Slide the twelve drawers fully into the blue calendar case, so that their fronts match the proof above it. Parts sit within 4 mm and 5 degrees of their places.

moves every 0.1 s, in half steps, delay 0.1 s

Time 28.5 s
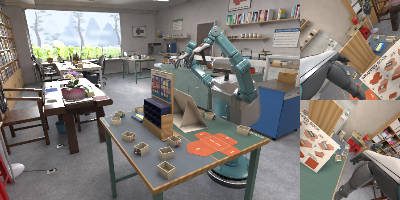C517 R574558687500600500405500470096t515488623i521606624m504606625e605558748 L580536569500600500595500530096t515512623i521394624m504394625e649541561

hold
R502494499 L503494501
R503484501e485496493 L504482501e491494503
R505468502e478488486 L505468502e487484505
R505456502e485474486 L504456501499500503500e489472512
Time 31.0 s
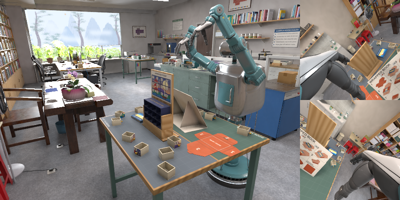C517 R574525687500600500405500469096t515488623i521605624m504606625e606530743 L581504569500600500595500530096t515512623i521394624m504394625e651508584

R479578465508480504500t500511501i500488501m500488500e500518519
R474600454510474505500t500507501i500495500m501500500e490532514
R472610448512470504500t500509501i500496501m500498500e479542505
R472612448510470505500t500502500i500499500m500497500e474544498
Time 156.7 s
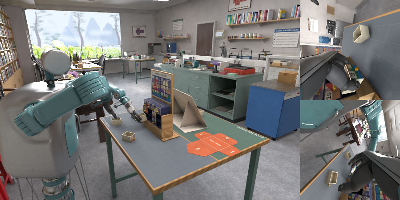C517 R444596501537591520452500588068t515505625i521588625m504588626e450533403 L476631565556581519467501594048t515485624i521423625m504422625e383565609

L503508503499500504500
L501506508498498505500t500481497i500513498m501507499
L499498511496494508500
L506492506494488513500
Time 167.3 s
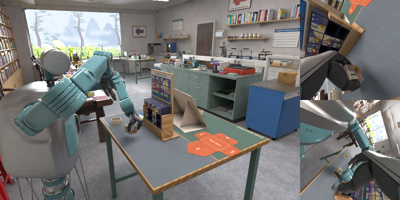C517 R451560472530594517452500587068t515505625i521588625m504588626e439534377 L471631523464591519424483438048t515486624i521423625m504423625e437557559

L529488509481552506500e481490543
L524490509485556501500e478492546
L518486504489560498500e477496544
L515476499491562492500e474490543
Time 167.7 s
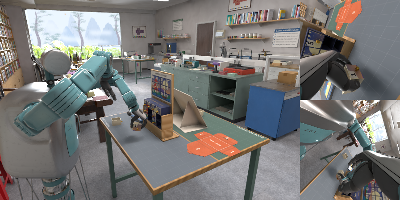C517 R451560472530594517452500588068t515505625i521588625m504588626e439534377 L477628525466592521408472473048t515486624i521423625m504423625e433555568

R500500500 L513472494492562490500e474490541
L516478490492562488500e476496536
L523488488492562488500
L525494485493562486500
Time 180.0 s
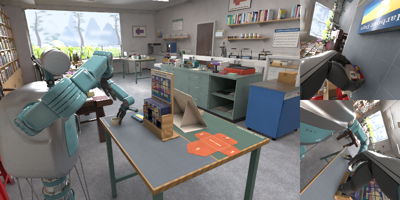C517 R451560472530594517452500588068t515505625i521588625m504588626e439534377 L435647592460591487530500405050t515486625i521421626m504421625e405567601

L500496500t501481497i500513498m500508498
L499470498500502500500i500514498m500509498
L502442495500508500500
L514434485499528503500t501481497
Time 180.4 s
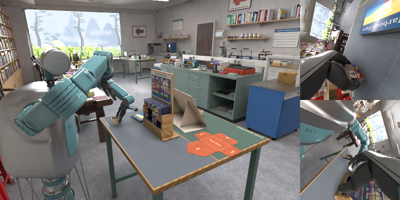C517 R451560472530594517452500588068t515505625i521588625m504588626e439534377 L435642592460591487529500404048t515485624i521422625m504422625e404566601

L523446473499548504500e508466493
L528464465499558504500
L528480463499562504500
L528488463501564504500
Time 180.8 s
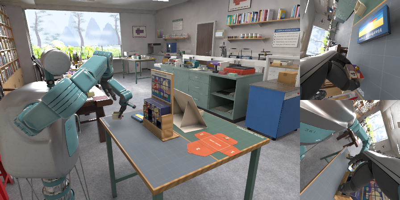C517 R451560472530594517452500588068t515505625i521588625m504588626e439534377 L439632587456590502494499400048t515485624i521422625m504422625e405560600

L528490463501564504500
L528490463501562504500e516482486
L526488464501562504500e509478490
L526488464501562502500e506482492
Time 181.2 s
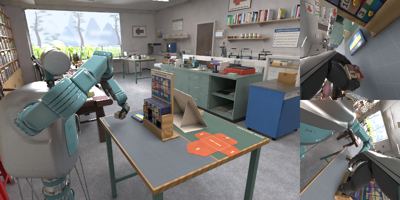C517 R451560472530594517452500588068t515505625i521588625m504588626e439534377 L445630580459588524449500414048t515485624i521422625m504422625e409557597

L526490464501562502500
L524490466503562503500
L524488466503564503500
L524488464503564501500
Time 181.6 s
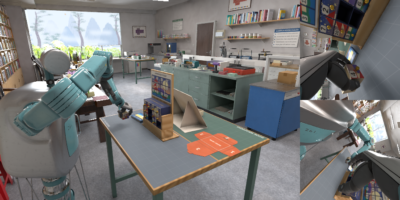C517 R451560472530594517452500587068t515505625i521588625m504588626e439534377 L451627573473587542416499446048t515485624i521422625m504422625e409554596

L522490465503562501500e478510516
L523490467503562501500e472526522
L523490469502562499500
L523488469504562499500
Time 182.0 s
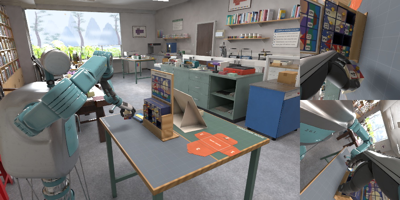C517 R451560472530594517452500588068t515505625i521588625m504588626e439534377 L457625566494585552400499490048t515485624i521422625m504422625e405555599

L521488469504564499500e459514522
L521488469504564499500e455520524
L522490471504564499500e457514521
L522490471503562497500e462500517
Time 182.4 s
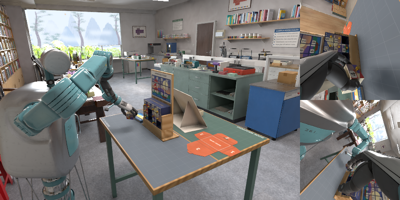C517 R451560472530594517452500587068t515505625i521588625m504588626e439534377 L463622559520584551407500536048t515485624i521422625m504422625e397558604

L524490471501562497500e465500514
L524488471502564499500e470510510
L525488475501564497500
L528490478501562497500
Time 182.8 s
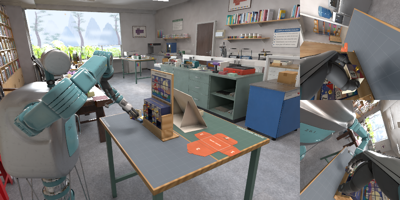C517 R451560472530594517452500588068t515505625i521588625m504588626e439534377 L469620552542583538433499575048t515485624i521422625m504422625e390559607

L537490483501558497500e505496496
L546492497501542496500e515502495
L546496510501524496500e519498494
L529498509
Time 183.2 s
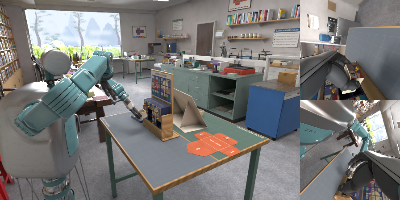C517 R451560472530594517452500588068t515505625i521588625m504588626e439534377 L477618549554581521463500593048t515485624i521422625m504422625e390558606

L510500505500504500500
hold
L500500500
hold
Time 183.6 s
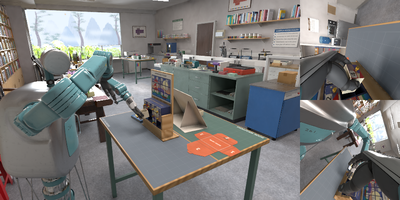C517 R451560472530594517452500587068t515505625i521588625m504588626e439534377 L480618550555581519466500594048t515485624i521422625m504422625e392558606

hold
L500500500
L503500501
L508500506500502500500
L514500510
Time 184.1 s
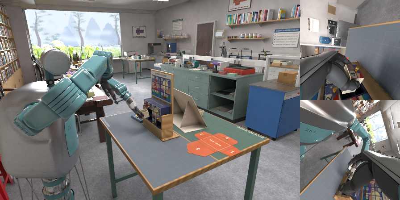C517 R451560472530594517452500588068t515505625i521588625m504588626e439534377 L480618550555581519466500594048t515485624i521422625m504422625e393558606

L517498511502502499500
L513500508
L508504504500500500500
L503508503497500503500
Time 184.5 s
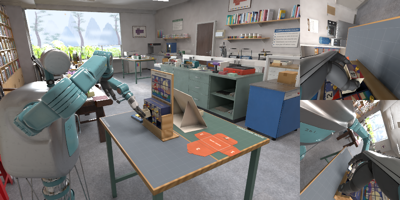C517 R451560472530594517452500588068t515505625i521588625m504588626e439534377 L483618552556581519468500595048t515485624i521422625m504422625e394557605

L500504506498498507500
L501498510497496510500
L506492506494490513500
L513490502493484517500
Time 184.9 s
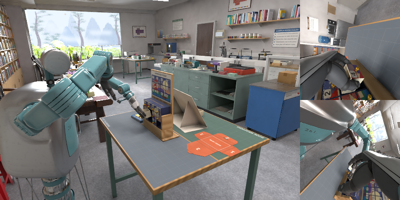C517 R451560472530594517452500588068t515505625i521588625m504588626e439534377 L484619553552584518467500594048t515485624i521422625m504422625e395557605

L518492502494484515500
L520492502496488512500
L520494504495490510500
L523494507496492506500t503481497i499513498m500507499
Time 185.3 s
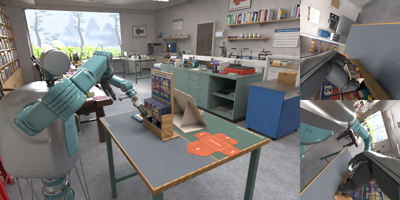C517 R451560472530594517452500588068t515505625i521588625m504588626e439534377 L486617553541589519458500591048t515485624i521422625m504422625e399555602

L526496508499494503500
L527496510500496500500
L517498507
hold
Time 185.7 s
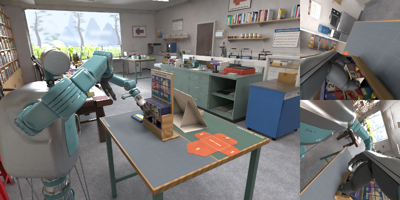C517 R451560472530594517452500588068t515505625i521588625m504588626e439534377 L491616555537591519453500589048t516485624i521422625m504422625e403555600

hold
hold
Lt500490499i500507499m500503499
Lt499500500i500501500m500501500
Lt500501500i500499500m500499500
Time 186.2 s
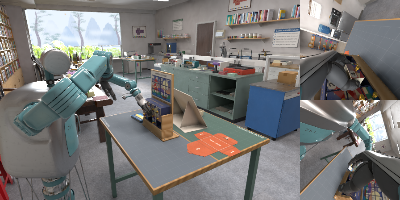C517 R451560472530594517452500588068t515505625i521588625m504588626e439534377 L492616555538591519453501588048t516485624i521422625m504422625e403555600

Lt500501500i500498500m500498500
Lt500501500i500498500m500497500
Lt500502500i500497500m500497500
Lt500508500i500492500m500493500
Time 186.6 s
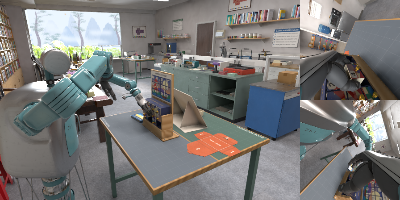C517 R451560472530594517452500588068t515505625i521588625m504588626e439534377 L492616555538591519453501588054t516488625i521419626m504419626e403555600

Lm500493500
Lt499505500
hold
Re501500502 L487500492e494488500
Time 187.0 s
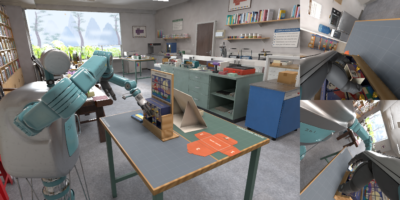C517 R451560472530594517452500588068t515505625i521588625m504588626e439534377 L492616555538591519453501588068t516495625i521412626m504412626e403555600

L463498479502498499500
L449494481
L451492500501498502500
L469494521
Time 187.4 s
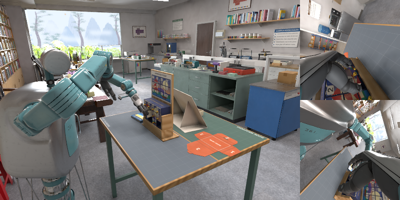C517 R451560472530594517452500587068t515505625i521588625m504588626e439534377 L484615552538590521453500588068t515495625i521412626m504412626e400552602

L490496533
L512496534
L529498530500500500500
L536500524
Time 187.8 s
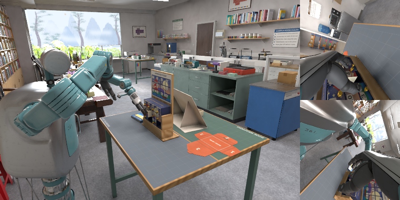C517 R451560472530594517452500588068t515505625i521588625m504588626e439534377 L484614559537591520452500588068t515495625i521412626m504412626e395554604

L531500517
L520500510
L513500508
L508500504
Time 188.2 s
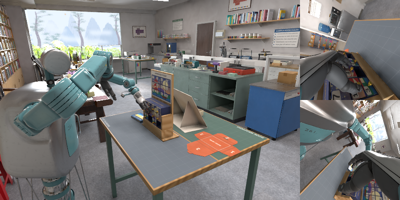C517 R451560472530594517452500588068t515505625i521588625m504588626e439534377 L489614562537591520452500588068t515495625i521412626m504412626e398555603

hold
L503500501
hold
hold
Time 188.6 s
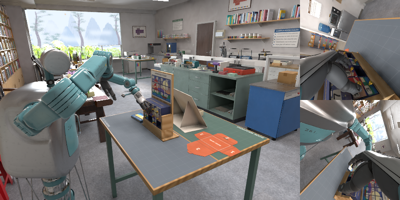C517 R451560472530594517452500588068t515505625i521588625m504588626e439534377 L490614562537591520452500588068t515495625i521412626m505412625e399555603

Lm499499500
L489500493t500502500i500498500m499496500
L464498481e479486505
L436498473t500501500m500498500e457492517
L409502476499500503500e436520528
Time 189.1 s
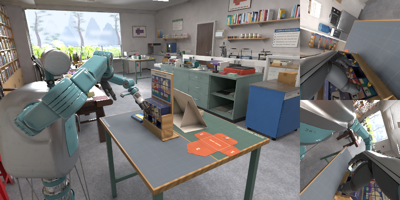C517 R452560472530594517452500588068t515505625i521588625m504588626e439534377 L487614560537591521452500588071t515496625i521410626m504409625e397554603

L394508488498500505500e417532530
L385518503496500506500
L381520511496500506500
L378520514496500508500
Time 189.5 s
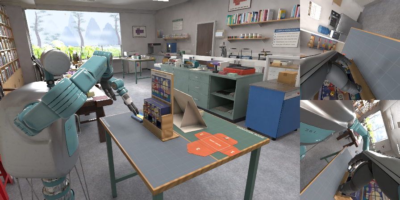C517 R451560472530594517452500587068t515505625i521588625m504588626e439534377 L465616558535592519452500588072t515496625i521410626m504409625e380560609

L388518513496500508500
L408516510496502508500
L437512507
L470508504
